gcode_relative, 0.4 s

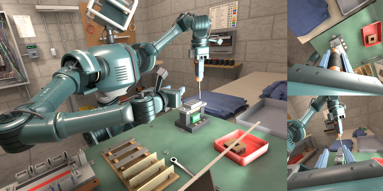R 397 -74 220, -4 100 -5, 100 4 0, 44. L 421 129 230, 0 1 -100, 50 -86 0, 33. Base. Camera 643 -582 401, -58 75 -33, 81 58 -10

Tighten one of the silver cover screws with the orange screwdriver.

T2 G91 G1 X-2.3 Y2.1 Z-0.1 A-0.3 B-0.4 C-49.8 S0.0
